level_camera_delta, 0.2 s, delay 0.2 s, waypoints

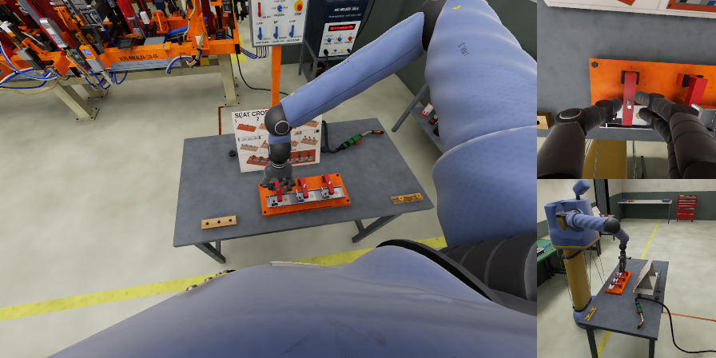R 38 750 418, 1 100 -1, 99 -1 14, 23, tips 0 -19 175, 15 22 177, -15 32 179. Base. Head -8 58. Camera 842, 0 85 52, 100 0 0

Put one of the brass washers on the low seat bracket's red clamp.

R499462500500500500503t500495501i500502501m500492499 B500500500 E504498
